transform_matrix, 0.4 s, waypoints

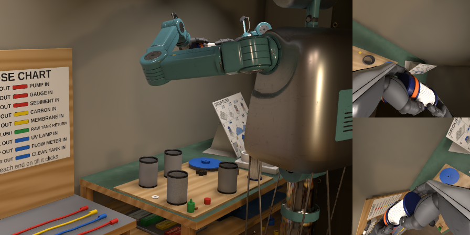R 529 -32 546, 1 100 0, 57 0 -82, 46, tips 15 16 124, 24 77 126, 7 77 126. L 529 32 548, 0 -100 -1, -57 -1 82, 60, tips 14 -10 124, 24 -85 126, 6 -85 126. Base. Camera -934 1183 658, 80 -56 -21, -57 -82 3
right matrix: 0.822 0.570 0.010 0.529 -0.010 -0.004 1.000 -0.032 0.570 -0.822 0.002 0.546; gripper: 0.046; thumb: 0.015 0.016 0.124; index: 0.024 0.077 0.126; middle: 0.007 0.077 0.126
left matrix: 0.820 -0.573 0.002 0.529 -0.002 -0.006 -1.000 0.032 0.573 0.820 -0.006 0.548; gripper: 0.060; thumb: 0.014 -0.010 0.124; index: 0.024 -0.085 0.126; middle: 0.006 -0.085 0.126
base: 0.000 0.000 0.000

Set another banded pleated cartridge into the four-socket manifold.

right matrix: 0.818 0.575 -0.001 0.529 0.003 -0.002 1.000 -0.032 0.575 -0.818 -0.003 0.546; gripper: 0.031; thumb: 0.016 0.035 0.121; index: 0.023 0.067 0.124; middle: 0.007 0.066 0.123
left matrix: 0.816 -0.578 -0.002 0.529 -0.007 -0.006 -1.000 0.032 0.578 0.816 -0.009 0.548; gripper: 0.077; thumb: 0.015 -0.001 0.124; index: 0.024 -0.093 0.126; middle: 0.007 -0.092 0.126
